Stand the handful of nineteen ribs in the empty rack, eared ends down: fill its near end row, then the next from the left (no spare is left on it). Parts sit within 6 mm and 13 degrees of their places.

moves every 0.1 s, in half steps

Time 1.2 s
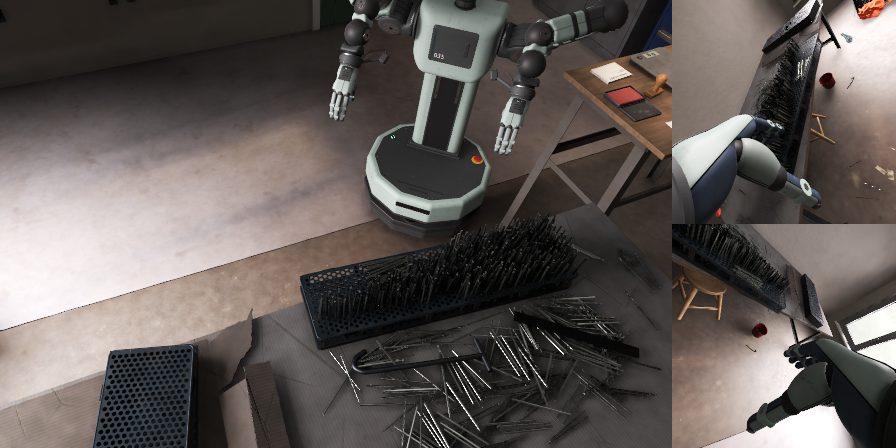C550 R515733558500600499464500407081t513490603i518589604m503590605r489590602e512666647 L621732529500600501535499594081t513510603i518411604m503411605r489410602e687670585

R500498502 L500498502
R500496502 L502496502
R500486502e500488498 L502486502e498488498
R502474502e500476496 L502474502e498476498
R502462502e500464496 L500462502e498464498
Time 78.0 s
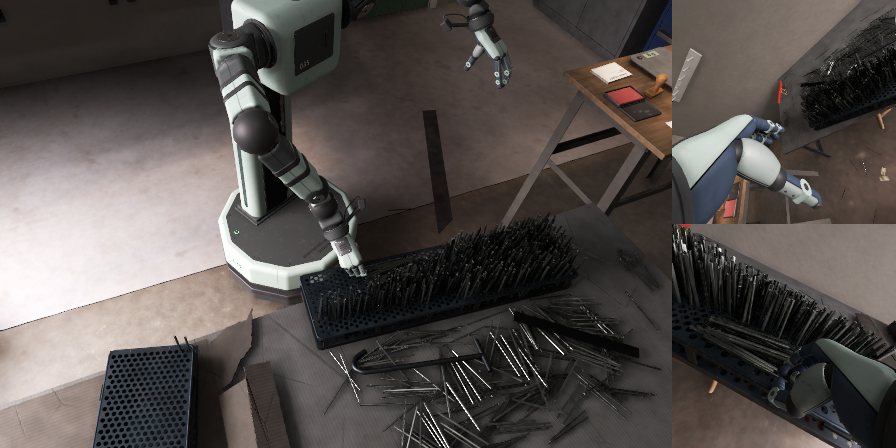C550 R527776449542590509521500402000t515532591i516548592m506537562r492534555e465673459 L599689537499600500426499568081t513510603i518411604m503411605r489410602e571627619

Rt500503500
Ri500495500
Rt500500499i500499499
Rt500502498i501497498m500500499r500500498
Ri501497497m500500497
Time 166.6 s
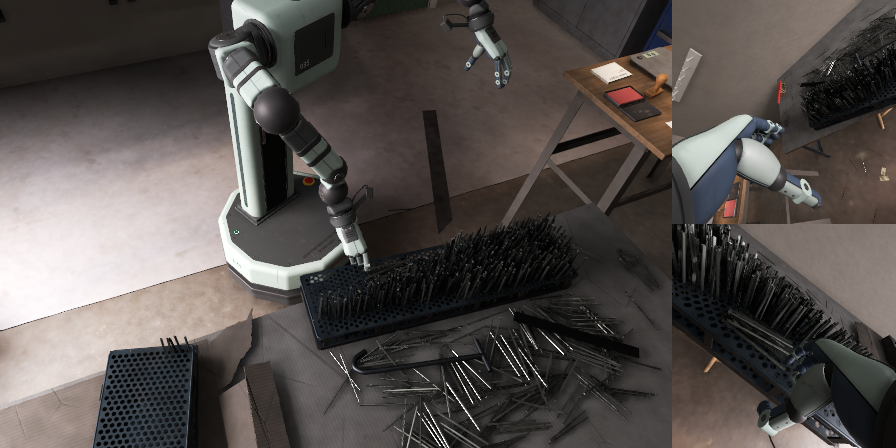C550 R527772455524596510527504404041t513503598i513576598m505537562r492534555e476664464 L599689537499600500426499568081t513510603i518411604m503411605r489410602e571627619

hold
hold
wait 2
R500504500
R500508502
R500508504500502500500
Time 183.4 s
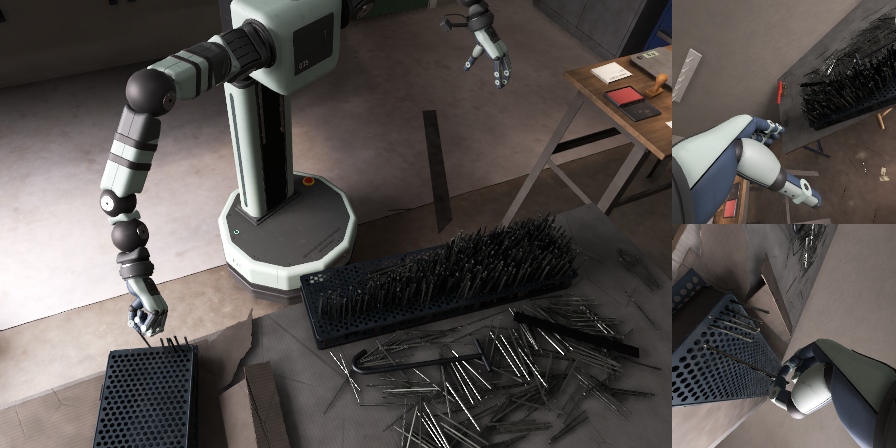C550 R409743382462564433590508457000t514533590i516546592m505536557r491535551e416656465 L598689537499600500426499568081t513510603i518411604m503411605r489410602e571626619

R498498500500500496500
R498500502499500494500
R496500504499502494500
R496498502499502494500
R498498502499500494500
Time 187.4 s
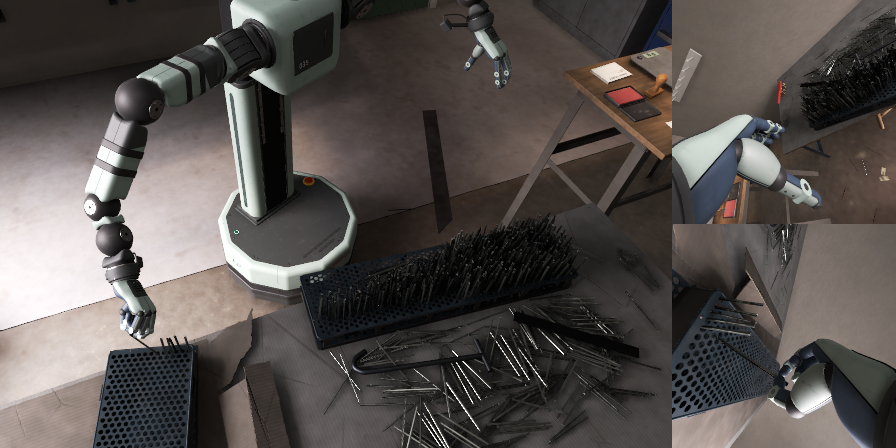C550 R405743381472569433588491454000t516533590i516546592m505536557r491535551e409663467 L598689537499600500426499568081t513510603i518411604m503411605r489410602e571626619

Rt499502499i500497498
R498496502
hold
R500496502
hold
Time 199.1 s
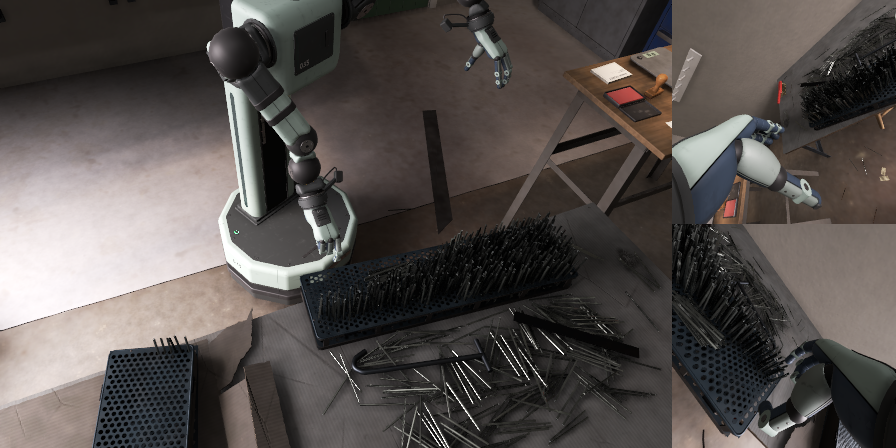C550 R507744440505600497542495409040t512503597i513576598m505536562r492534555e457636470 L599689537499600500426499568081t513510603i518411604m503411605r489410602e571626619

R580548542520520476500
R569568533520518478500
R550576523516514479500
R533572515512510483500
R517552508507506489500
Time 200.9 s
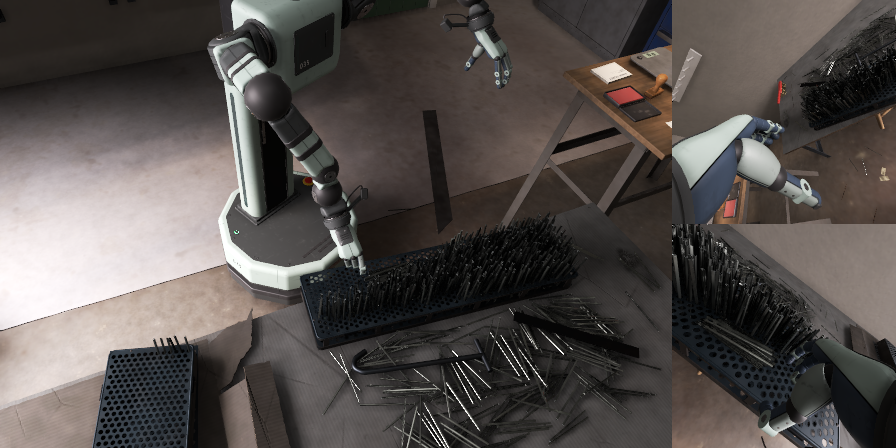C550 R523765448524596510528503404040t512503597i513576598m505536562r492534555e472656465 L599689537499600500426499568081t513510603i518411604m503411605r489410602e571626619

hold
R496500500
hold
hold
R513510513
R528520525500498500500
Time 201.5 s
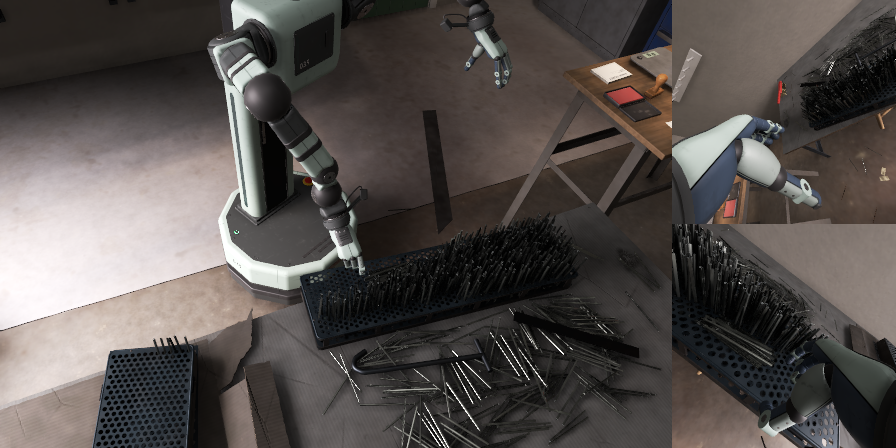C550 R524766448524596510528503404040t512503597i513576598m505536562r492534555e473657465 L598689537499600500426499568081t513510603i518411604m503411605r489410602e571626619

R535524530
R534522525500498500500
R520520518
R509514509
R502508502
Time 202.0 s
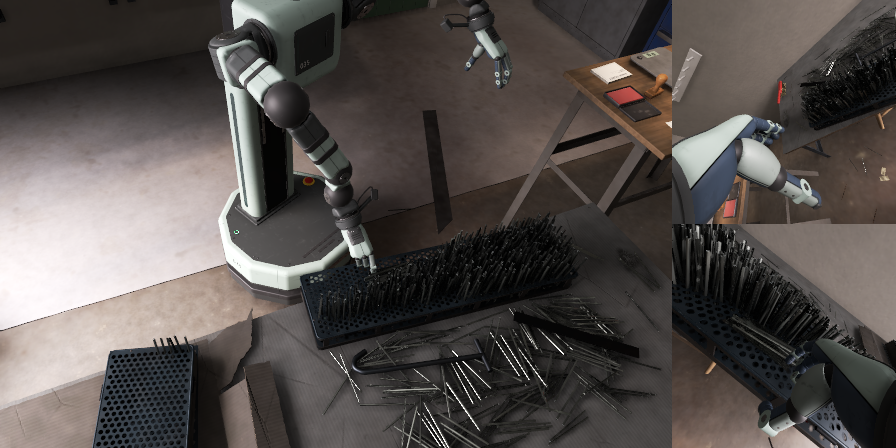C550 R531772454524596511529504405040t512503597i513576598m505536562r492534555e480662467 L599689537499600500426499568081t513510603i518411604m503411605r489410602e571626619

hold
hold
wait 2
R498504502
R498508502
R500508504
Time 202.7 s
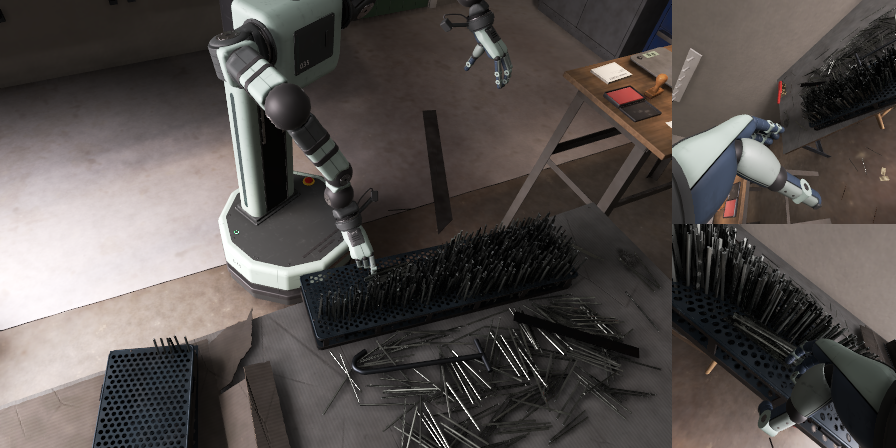C550 R531773454524596511529503404040t512503597i513575598m505536562r492534555e481664467 L599689537499600500426499568081t513510603i518411604m503411605r489410602e571626619

R499506506500502500500
R499506506500504500500i500500501
R499506506502504500500
R497506508502504502500
R497506510502504502500e502508500
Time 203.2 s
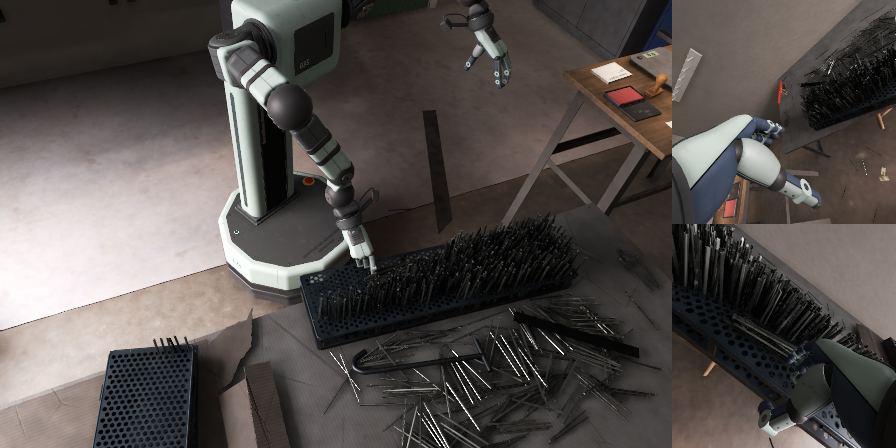C550 R531773454525596509527502404041t513503597i513577598m505536562r492534555e482664468 L599689537499600500426499568081t513510603i518411604m503411605r489410602e571626619

R499506512502506500500i500498501e504512500
R499506514504508500500e506514501
R499506514502510500500
R499504514502512500500
R498504516502512500500i500497501
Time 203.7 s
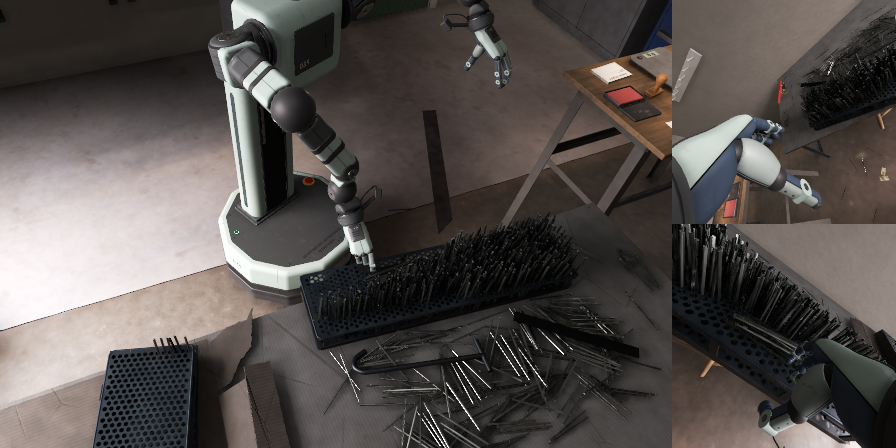C550 R531774456526596507519502402041t513503597i513577598m505536562r492534555e484666468 L599689537499600500426499568081t513510603i518411604m503411605r489410602e571627619

R498504516502510502500
R496504516502510502500
R497502514504510500500t500501498
R497496508t500505495i500499500
R496490502t501508494
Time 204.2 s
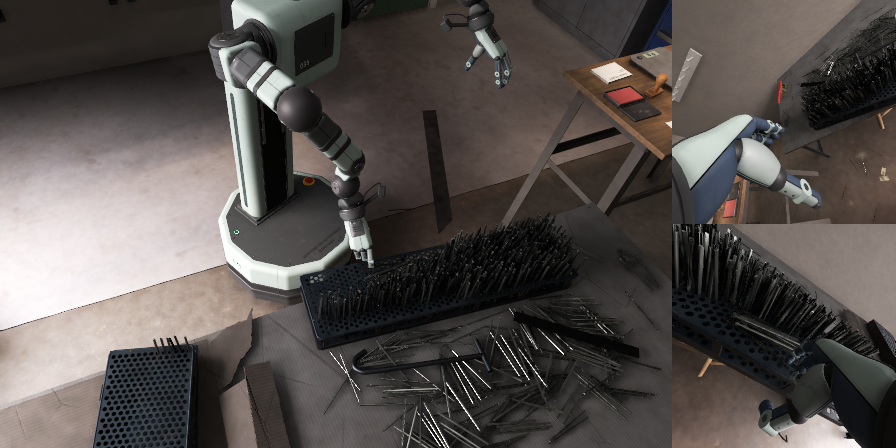C550 R531773459526596506511503401039t513505595i513576599m505536562r492534555e486667470 L599689537499600500426499568081t513510603i518411604m503411605r489410602e571627619

R491486493500502498500t501510495
R487488491498504496500t501510497
R487494489499504494500t501511499
R487500487499504492500t501511500
R489502487499504490500t501508500
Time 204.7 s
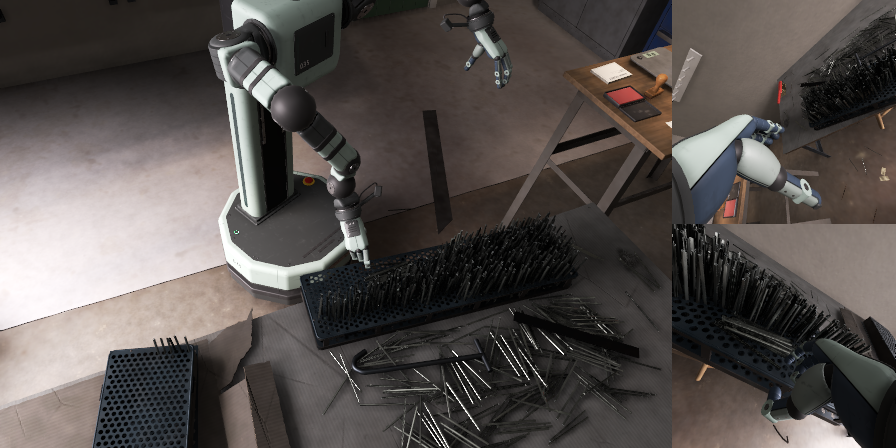C550 R529772457530595504509502400024t514520591i513576599m505536562r492534555e483666468 L599689537499600500426499568081t513510603i518411604m503411605r489410602e571627619

R487504487499504490500
R489502487499504490500
R489502489499504492500
R487504489499504492500
R489504489499504492500t499495500i500497499
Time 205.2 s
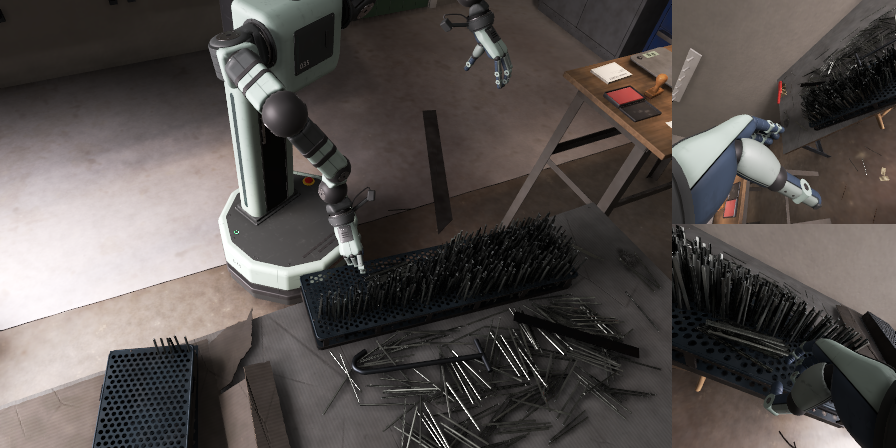C550 R527773453538593502505500400019t515525591i513576599m505536562r492534555e479667466 L599689537499600500426499568081t513510603i518411604m503411605r489410602e571627619

R489504489501504492500t499497499i501488499m500500499r500500499
R491502489501504492500t499493500i500497497m500500501r500500501
Rt500499500i500497493
Rt501503500i500498494m500500501r500500501
Rt501507500i500493496
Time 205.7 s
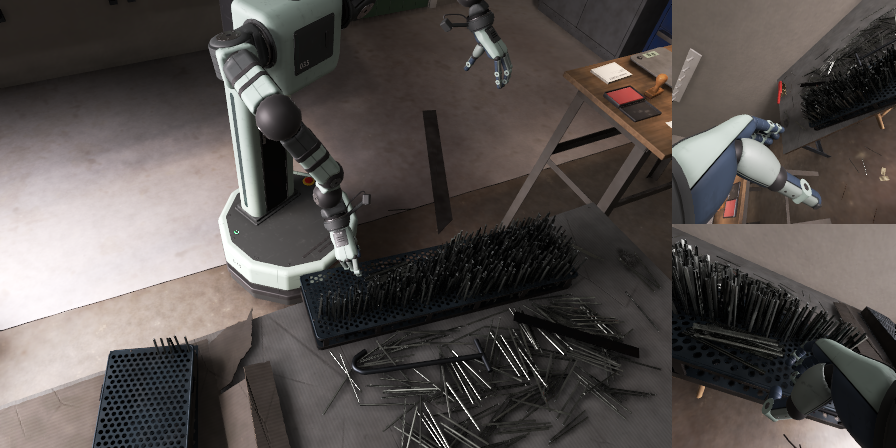C550 R525773451542591501503500400019t514520590i513569592m505536563r492534556e476668464 L599689537499600500426499568081t513510603i518411604m503411605r489410602e571627619

Ri501490499
Rt500504500i501489500
Ri501489500
Rt500498499i501495498m500500499r500500499
Rt501506496i502490495m500500497r500500497
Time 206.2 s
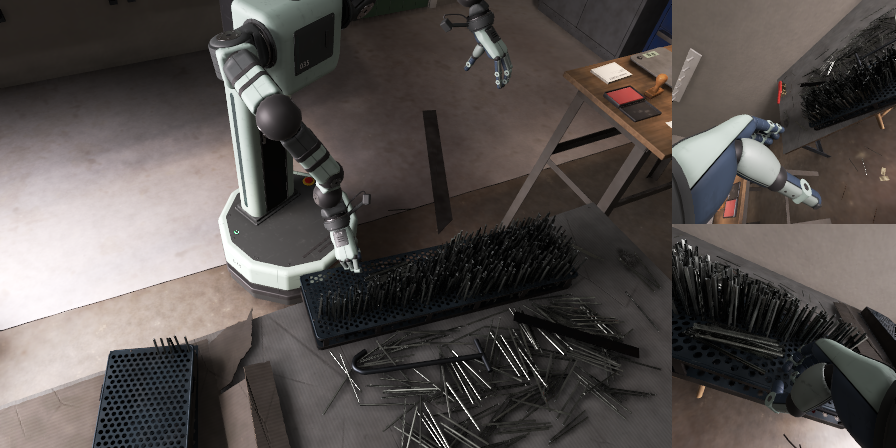C550 R525773451542591501503500400006t514527590i515554591m506536563r492534556e477668464 L599689537499600500426499568081t513510603i518411604m503411605r489410602e571627619

Rt500495500i500498500m499500500r500500499
Rt500499501i500499502m500500501r500500501
R498500500t500498501i500501502r500500501
R500500500498500500500t501508497i501494497m500500498r500500499
R508502499496498500500t500501500i500500501m500501500r500500501
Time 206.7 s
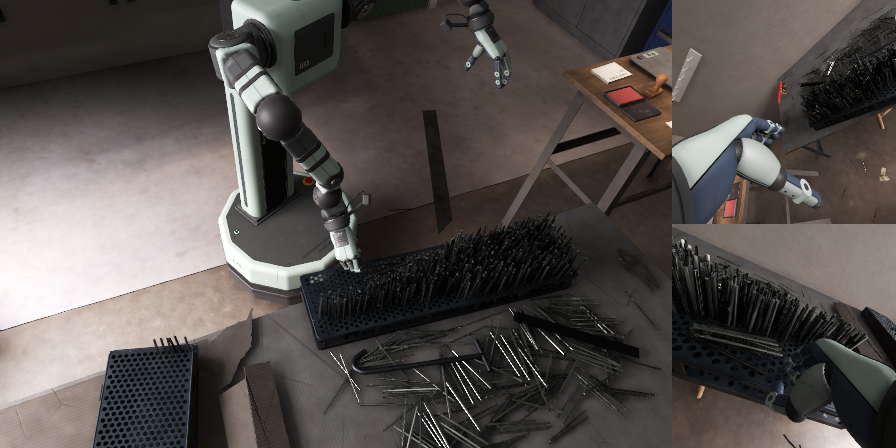C550 R525773451542591501503500400004t515527589i515551591m505536562r492534555e477668464 L599689537499600500426499568081t513510603i518411604m503411605r489410602e571627619

R520502500494496499500t500501500i500499500r500500501
R526504501492496499500t499497502i499504502m500500501r500500501
R526504501492496499500m500500501
R520506500494496499500
R516506500496496500500
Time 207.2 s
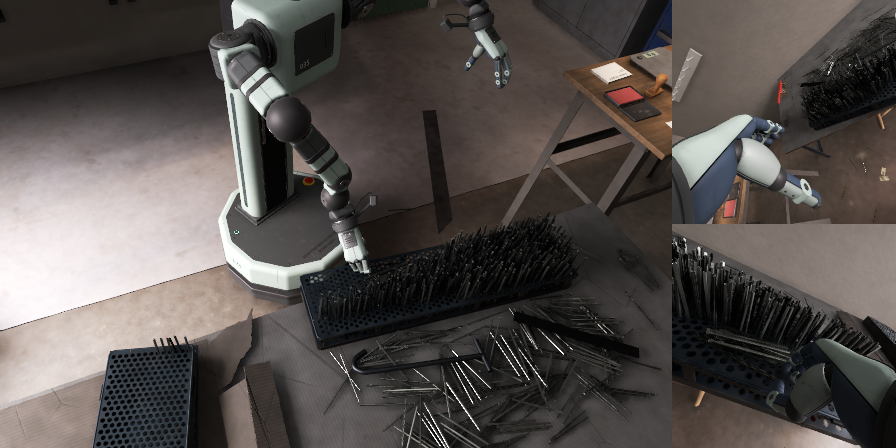C550 R531775450542591497506494400005t514527590i515552591m505537562r492534556e482671466 L599689537499600500426499568081t513510603i518411604m503411605r489410602e571627619

R510508501
R504508502
hold
R500500500
Rt500502500i500498500
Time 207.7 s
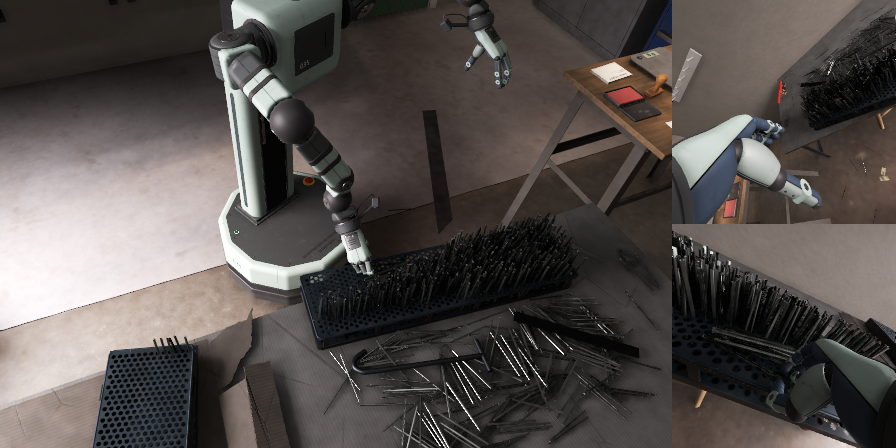C550 R533776451542591497507493400005t514527590i515552591m505537562r492534556e483672467 L599689537499600500426499568081t513510603i518411604m503411605r489410602e571627619

Rt500505500i500495500
hold
Ri501495500
Rt500502500i501495500
Rt500502500i501495500
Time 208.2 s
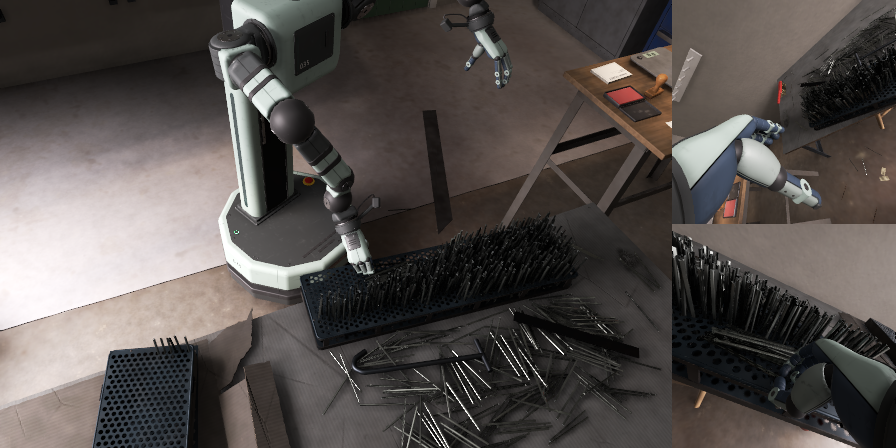C550 R533776450542591497507493400000t514532590i516546592m505537562r492534556e483672467 L599689537499600500426499568081t513510603i518411604m503411605r489410602e571627619

Rt500503501i500496500
Rt500499500i500499500
Rt500501499i500498498m500500499r500500499
Rt501502498i501497498m500500497r500500497
Rt501503498i501496498
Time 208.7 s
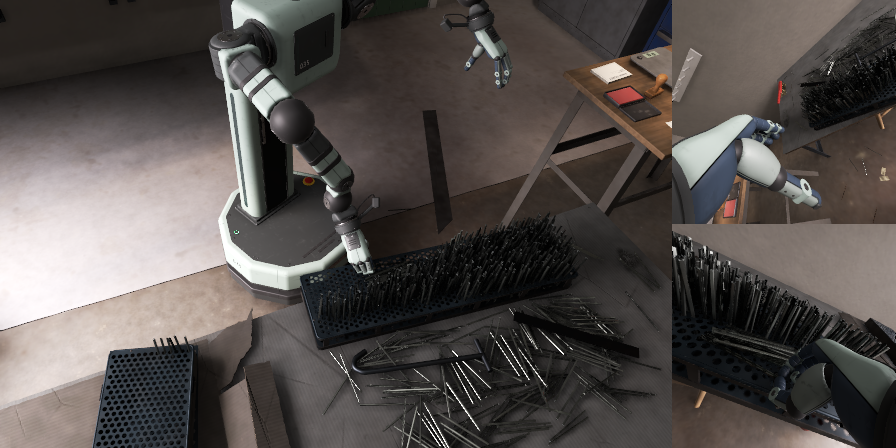C550 R533776450542591497507493400000t514532590i516544592m505537561r492534555e483672467 L599689537499600500426499568081t513510603i518411604m503411605r489410602e571627619

Rm500500497
Rt500502499i500498499m500500497r500500498
Ri500498499
Rt500503499r500501498
hold
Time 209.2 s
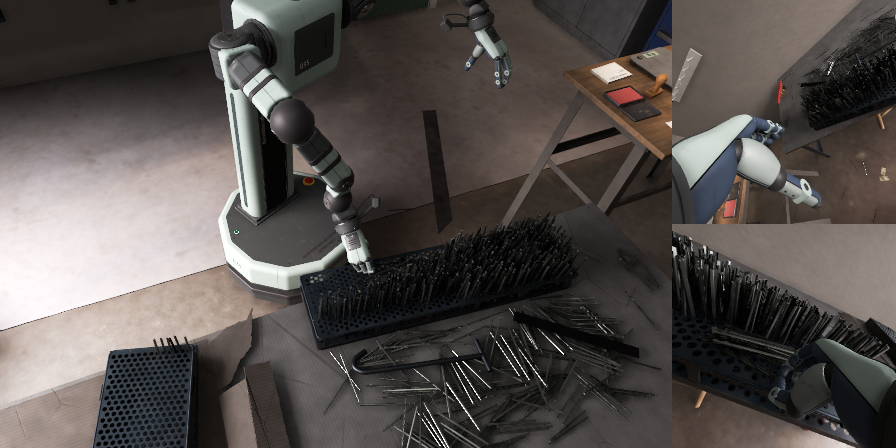C550 R533776450542591497507493400000t515532590i516544592m505537557r492534551e483672467 L599689537499600500426499568081t513510603i518411604m503411605r489410602e571627619

hold
R500492500497500506500
R500482500497498514500
R504472498492496521500
R506468497487492527500
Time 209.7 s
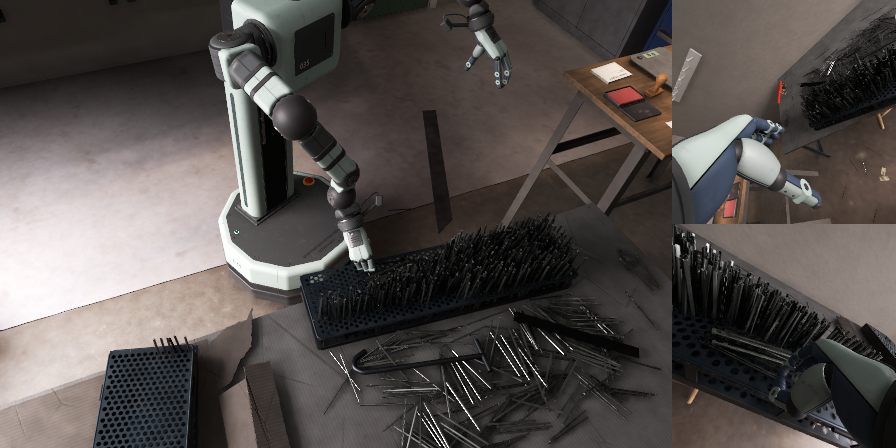C550 R533774450534594495509491401000t515532590i516544592m505537557r492535551e485670469 L599689537499600500426499568081t513510603i518411604m503411605r489410602e571627619

R511468491483486527500
R511470489481482526500
R509470487479480526500
R511470489479480526500
R515470489479480526500
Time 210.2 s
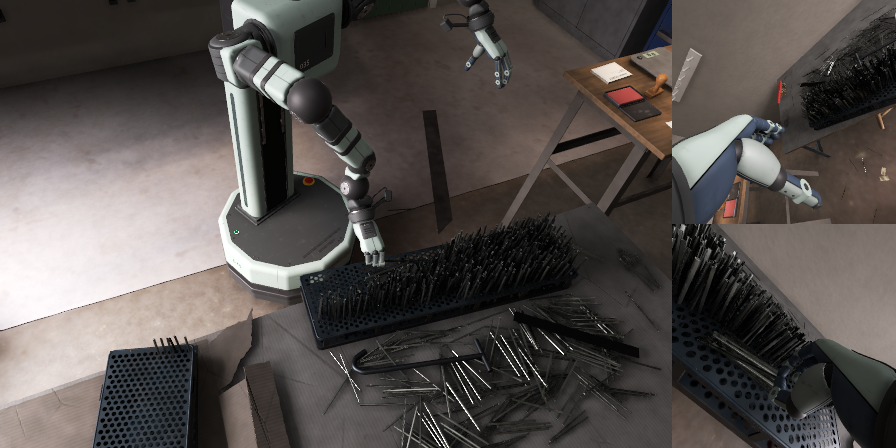C550 R536766447513598483528480406000t515532590i516544592m505537557r492535551e492664475 L599689537499600500426499568081t513510603i518411604m503411605r489410602e571627619

R517472492479480526500
R519472494479478526500
R520472496480478524500
R520474498480480524500
R522474500480480524500
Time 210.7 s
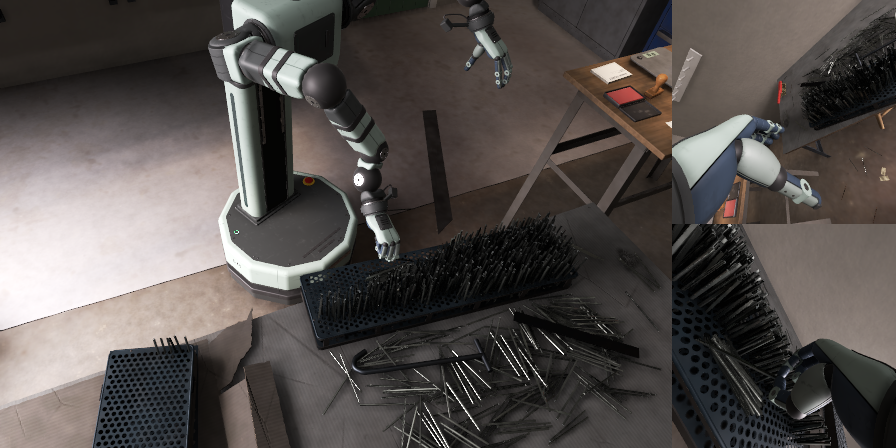C550 R540759445495594466550472418000t514532590i516544592m505537557r492535551e499661483 L599689537499600500426499568081t513510603i518411604m503411605r489410602e571627619

R524476502479480526500
R524476502479480526500
R524478504480480524500
R523478506480478524500e520506526
R519474508479478526500e517500528
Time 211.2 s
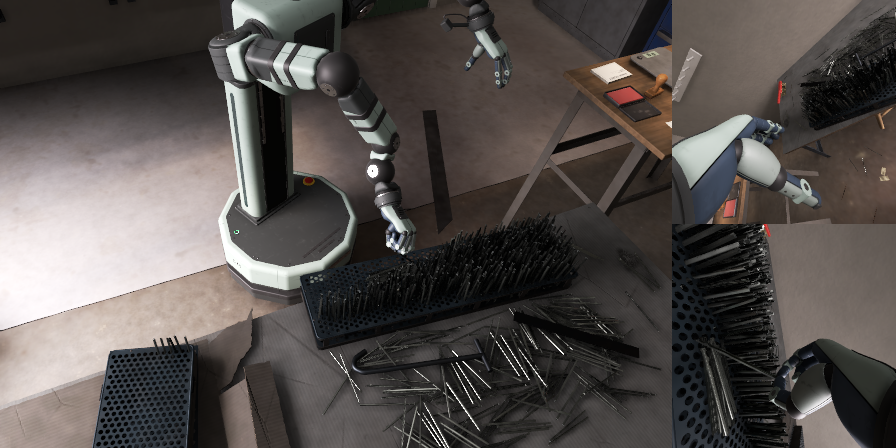C550 R547752445483583447570473434000t514532590i516544592m505537557r492535551e506660492 L599689537499600500426499568081t513510603i518411604m503411605r489410602e571627619

R512462505482480524500
R486436497484486519500
R461414488489490513500
R439408482493492509500
R428416477495494508500
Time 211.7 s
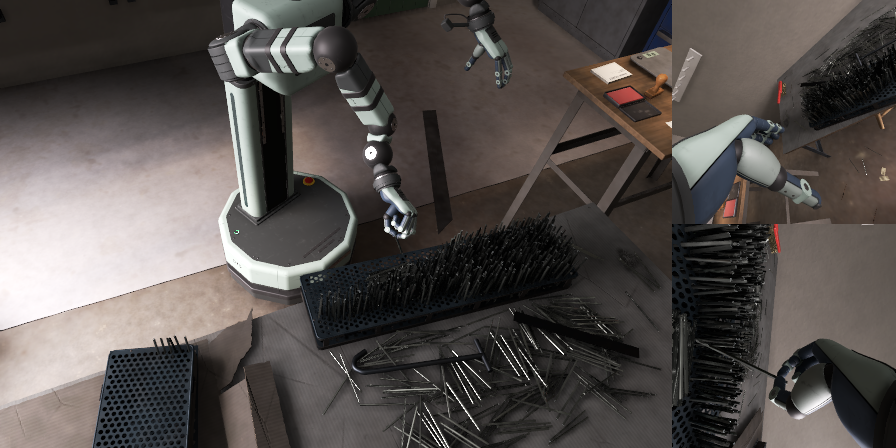C550 R542735443478572435582478447000t514532590i516544592m505537557r492535551e502646495 L599689537499600500426499568081t513510603i518411604m503411605r489410602e571627619

R417438468495496506500
R407462461498496504500
R400482456498498504500
R396492454
R398498454
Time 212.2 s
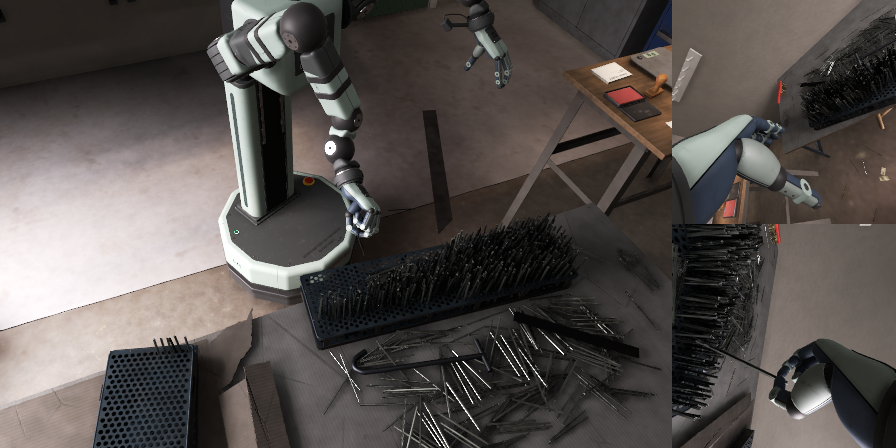C550 R518726433477569432585480451000t514532590i516544592m505537557r492535551e486632488 L599689537499600500426499568081t513510603i518411604m503411605r489410602e571627619

R398498454500500500500
R398498454
R398498454500498500500
R398498454
R398498454
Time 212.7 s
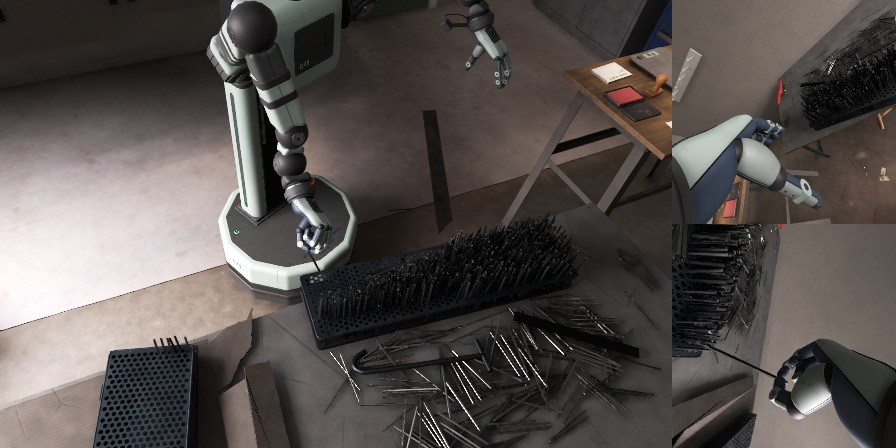C550 R491725420477569431585480451000t514532590i516544592m505537557r492535551e462628478 L599689537499600500426499568081t513510603i518411604m503411605r489410602e571627619

R400498454500498502500
R402496454
R402496454
R400496452498498500500
R398496452
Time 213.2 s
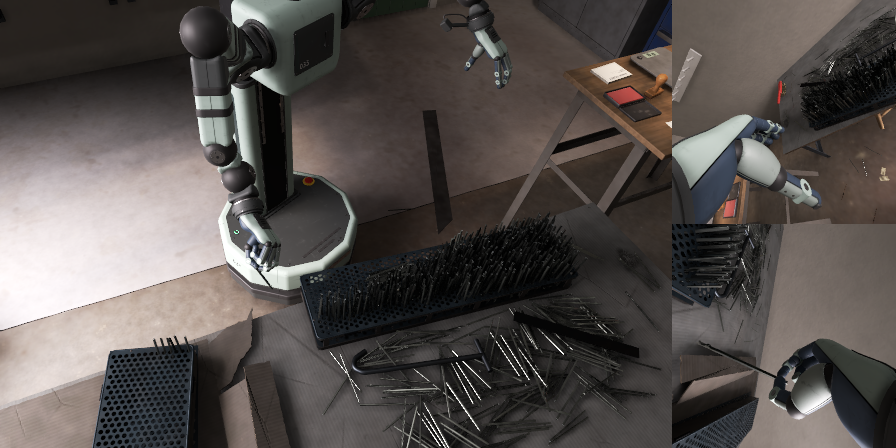C550 R465725408476568431586481452000t514532590i516544592m505537557r492535551e443630474 L599689537499600500426499568081t513510603i518411604m503411605r489410602e571627619

R398496454498498500500
R400498454
R400498454
R400496454498500500500
R398496454e447534491
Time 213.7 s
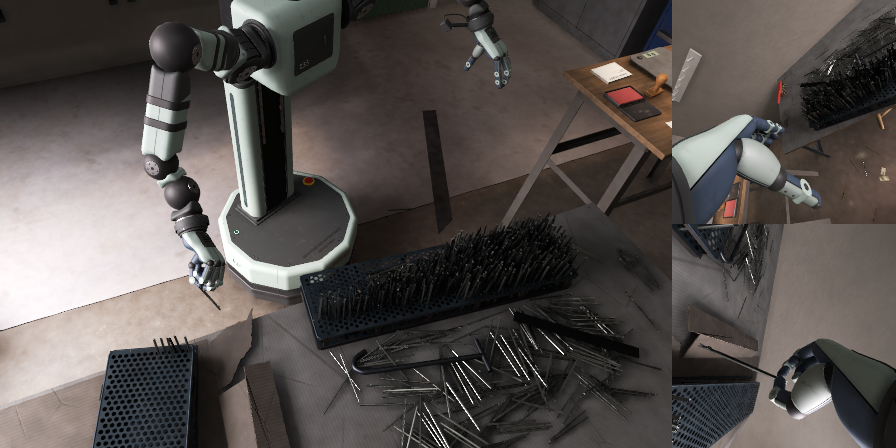C550 R438724395477568430586481453000t514532590i516544592m505537557r492535551e430636471 L598689537499600500426499568081t513510603i518411604m503411605r489410602e571627619

R398496454498498502500e446538493
R398496454i500497498e448542493
R400496454498500502500m500500499
R402496454t501503498r500500499
R410498459
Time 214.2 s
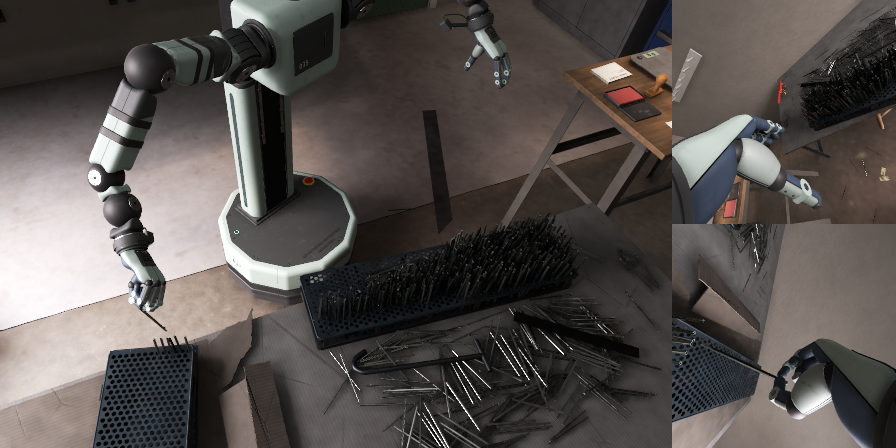C550 R412724383476567429587482454000t514532590i516544592m505537557r492535550e416647469 L598689537499600500426499568081t513510603i518411604m503411605r489410602e571627619

R425498467498500500500m500500499
R448496479
R471496489498500502500
R486494495
R492498497t500503499i500498499
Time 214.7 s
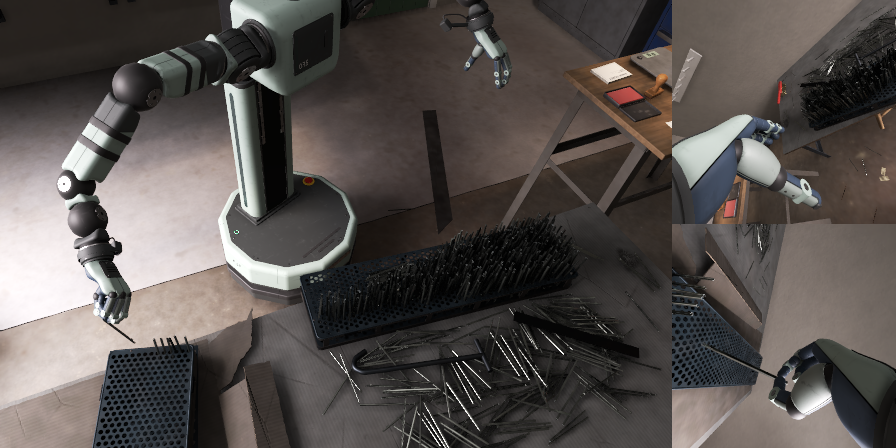C550 R399724377476566429587482454000t515532590i516544592m506537556r492535550e409656469 L598689537499600500426499568081t513510603i518411604m503411605r489410602e571627619

R494496499m500500501r500500501
hold
hold
hold
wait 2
R502498504
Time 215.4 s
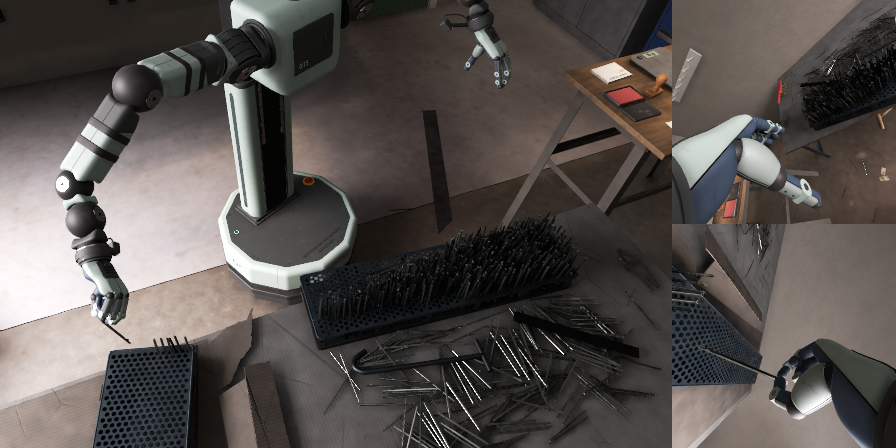C550 R399724377476566428587482454000t514532590i516544592m506537557r492535551e409657469 L598689537499600500426499568081t513510603i518411604m503411605r489410602e571627619

hold
R502496504
hold
hold
hold
R508516503502500502500
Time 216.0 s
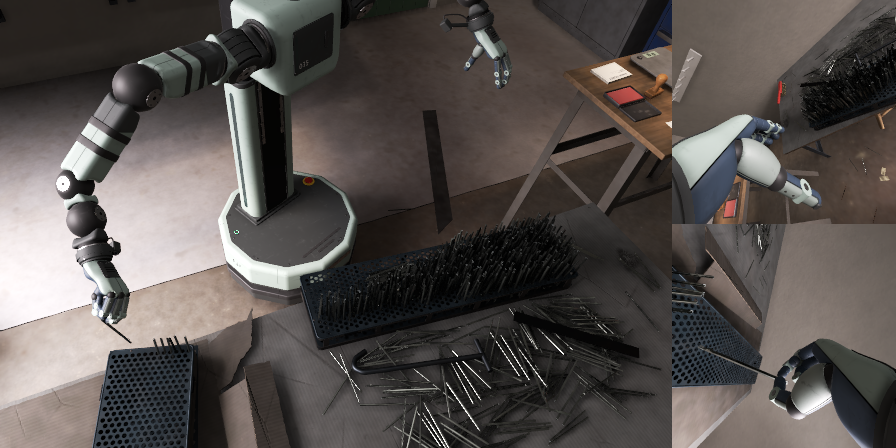C550 R399723377476566428587482454000t514532590i516544592m506537557r492535551e409656469 L598689537499600500426499568081t513510603i518411604m503411605r489410602e571627619

R516536504504498502500
R518554506506498505500
R517558510506500505500
R515556514
R513548515
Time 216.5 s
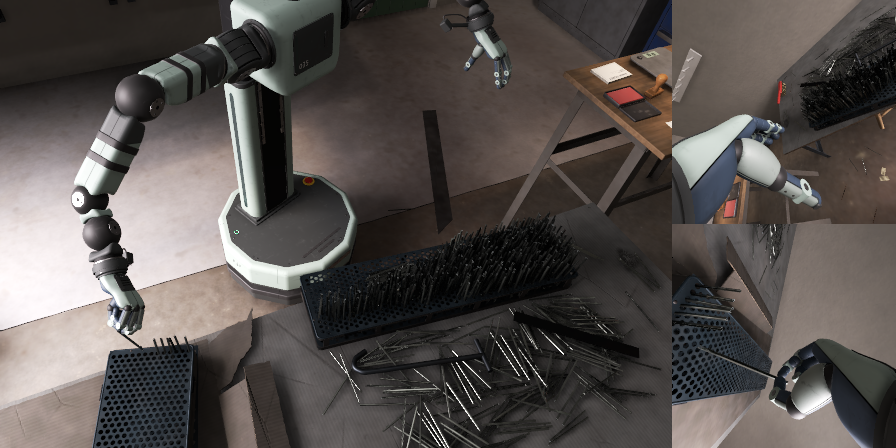C550 R403737378474568431588486454000t514532590i516544592m506537557r492535551e409662467 L598689537499600501426499568081t513510603i518411604m503411605r489410602e571627619

R509536515
R505522511
R503512506
R502506504e494506503
R502502504e489504505
